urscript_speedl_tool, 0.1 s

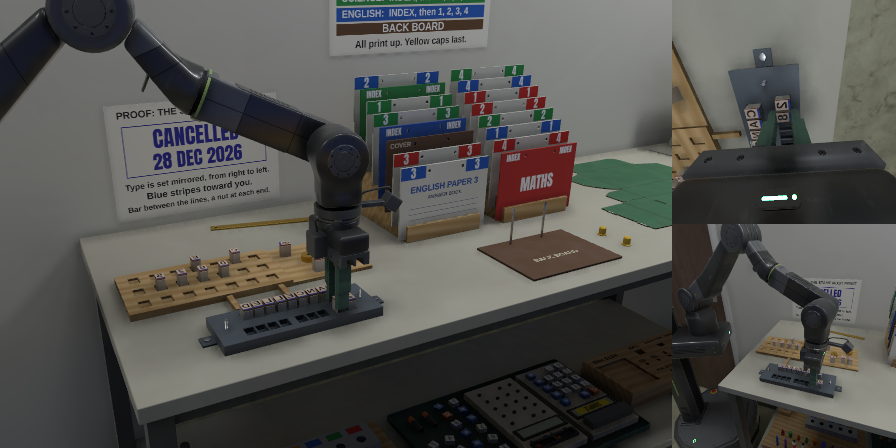R 2 456 873, 0 100 0, 45 0 -89, 19. Base. Camera 1343, 0 36 93, 100 0 0

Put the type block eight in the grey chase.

speedl(in_tool([-0.008, 0.008, 0.009, 0.00, 0.00, 0.00]), a=5)
rq_move(255)
set_base([0.000, 0.000, 0.00])
